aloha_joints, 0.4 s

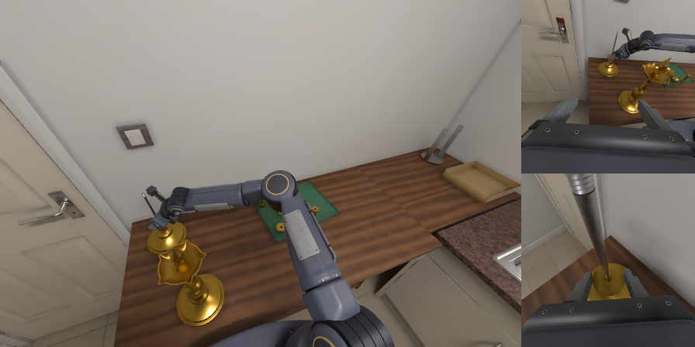R joints -4 78 49 69 96 -34 20, 612 194 956, 41 55 -73, 80 -59 0, 57. L joints 84 -41 -16 137 40 89 64, 185 314 1167, 78 -21 -59, -18 -98 11, 110. Torso joints 575. Base. Head -19 41. Camera 52 -26 1596, 71 -24 -66, -32 -95 0
[1.470, -0.708, -0.282, 2.386, 0.706, 1.559, 1.114, 1.00, -0.075, 1.369, 0.850, 1.210, 1.671, -0.590, 0.342, 0.52, 0.575, 0.000, 0.000, 0.000, -0.329, 0.722]

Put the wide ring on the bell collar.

[1.470, -0.708, -0.282, 2.386, 0.705, 1.559, 1.113, 1.00, -0.071, 1.410, 0.812, 1.206, 1.625, -0.539, 0.375, 0.43, 0.575, 0.000, 0.000, 0.000, -0.328, 0.722]
